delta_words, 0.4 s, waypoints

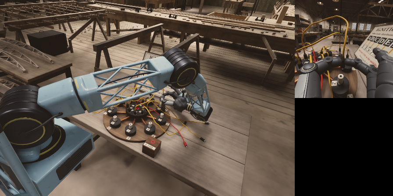R 139 611 940, -81 0 59, 59 -1 81, 5, tips 0 -17 156, 30 94 176, 0 11 159, -30 94 176. Base. Camera 1621, 3 56 83, 100 -6 0

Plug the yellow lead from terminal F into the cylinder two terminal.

R left 1 down 19 tipaway 0 close 5t500516491i500500500m500474482r500500500 B500500500
